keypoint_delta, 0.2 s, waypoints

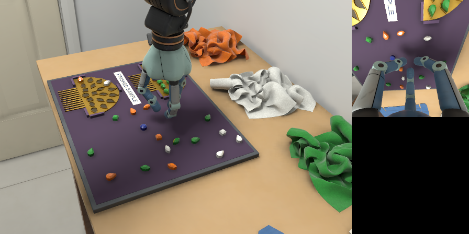R -5 476 614, -1 100 0, 99 1 -15, 19, tips 0 -18 147, 16 9 147, -15 9 146. Base. Camera 1335, 2 63 77, 100 -3 0

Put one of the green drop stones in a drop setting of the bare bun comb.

R535501467496499488505499511t500501500i500500500m500500500
